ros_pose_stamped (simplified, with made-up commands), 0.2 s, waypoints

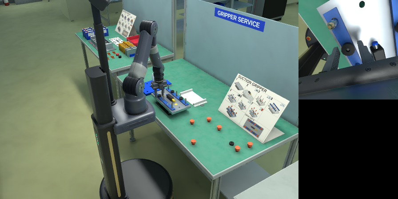R 332 167 87, 0 0 -100, 99 -13 0, 44. Base. Camera -480 -1325 1140, 37 76 -54, 88 -47 -5
pose: {position: {x: 0.3319, y: 0.1674, z: 0.0871}, orientation: {x: 0.752, y: 0.659, z: -0.001, w: 0.001}}
gripper: {position: 0.0438}
base: {forward: 0.0000, left: 0.0000, turn_left: 0.000}

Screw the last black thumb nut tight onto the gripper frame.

pose: {position: {x: 0.3342, y: 0.1601, z: 0.1185}, orientation: {x: 0.741, y: 0.672, z: -0.002, w: 0.001}}
base: {forward: 0.0000, left: 0.0001, turn_left: 0.000}
